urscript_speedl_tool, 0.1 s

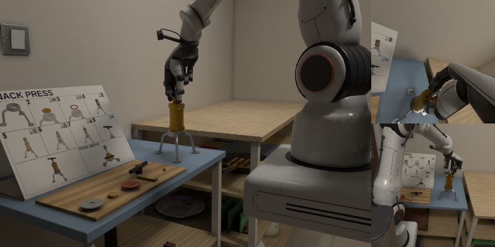R -35 100 1170, 1 100 0, -37 0 93, 37, tips 21 37 177, 33 95 178, 9 95 179, -14 57 93, -30 56 84. Base. Camera 324, 0 17 99, 100 0 0

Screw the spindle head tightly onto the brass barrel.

speedl(in_tool([0.000, 0.000, 0.000, 0.00, 0.00, -0.69]), a=5)
rq_move(186)
set_thumb([0.000, 0.000, 0.000])
set_index([0.000, 0.000, 0.000])
set_middle([0.000, 0.000, 0.000])
set_ring([0.000, 0.000, 0.000])
set_little([0.000, 0.000, 0.000])
set_base([0.000, 0.000, 0.00])
